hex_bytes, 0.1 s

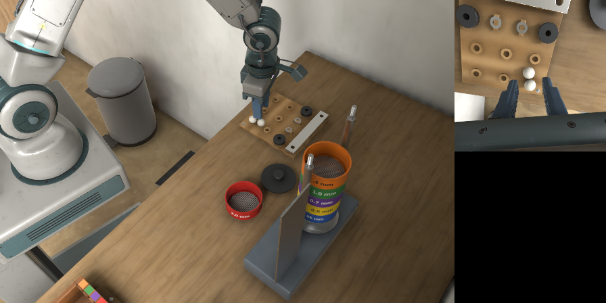R 40 749 705, 0 100 0, -41 0 -91, 32. Base. Camera 822, -4 79 61, 100 5 0

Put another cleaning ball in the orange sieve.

7FA7FA83A800800800B56800800800
